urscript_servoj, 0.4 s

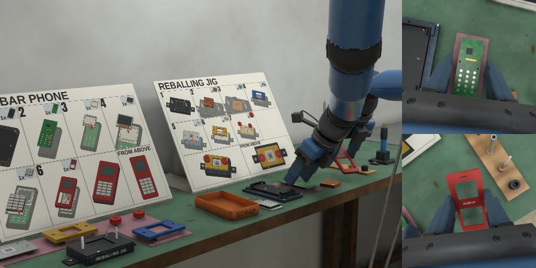R joints 4 -3 88 -8 -56 -164, 517 -270 66, 48 -15 -87, -29 -96 0, 47. L joints -48 23 45 -37 -52 -106, 513 -102 27, 57 7 -82, 12 -99 0, 52. Torso joints 823. Base. Camera -501 931 406, 80 -58 -18, -59 -81 0
servoj([0.0642, -0.0527, 1.5402, -0.1392, -0.9830, -2.8592]) # right
rq_move(127) # right
servoj([-0.8309, 0.3959, 0.7784, -0.6460, -0.9013, -1.8469]) # left
rq_move(113) # left
set_torso([0.823])
set_base([0.000, 0.000, 0.0000])

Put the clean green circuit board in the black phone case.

servoj([0.0648, -0.0530, 1.5407, -0.1379, -0.9828, -2.8601]) # right
rq_move(157) # right
rq_move(181) # left
set_base([0.000, 0.000, 0.0002])
